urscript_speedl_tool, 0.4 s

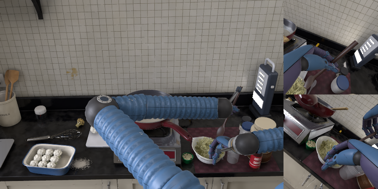R 290 982 1017, -27 96 10, -12 -14 98, 12, tips 15 25 144, 23 51 142, 6 54 142, -11 57 137. L 408 839 1186, 75 55 36, 53 -18 -83, 0, tips 14 -35 144, 23 -48 142, 6 -44 141, -10 -54 137. Camera 1049, -1 53 85, 100 3 0

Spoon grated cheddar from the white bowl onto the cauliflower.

speedl(in_tool([0.000, 0.000, 0.000, 0.00, 0.00, 0.00]), a=5) # right
rq_move(255) # right
set_thumb([0.000, 0.000, 0.000]) # right
set_index([0.000, 0.000, 0.000]) # right
set_middle([0.000, 0.000, 0.000]) # right
set_ring([0.000, 0.000, 0.000]) # right
speedl(in_tool([-0.044, -0.024, 0.005, 0.31, -0.08, -0.14]), a=5) # left
rq_move(255) # left
set_thumb([0.000, 0.000, 0.000]) # left
set_index([0.000, 0.000, 0.000]) # left
set_middle([0.000, 0.000, 0.000]) # left
set_ring([0.000, 0.000, 0.000]) # left
